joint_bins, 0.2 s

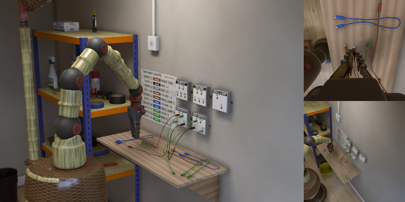R joints 1 10 32 94 3 42 -72, 579 2 79, 3 3 -100, 94 -35 2, 10. Torso joints 199. Base. Camera -1266 -1382 854, 80 55 -24, 57 -82 0

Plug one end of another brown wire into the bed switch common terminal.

135 118 120 129 132 142 158 1 128 128 128 128
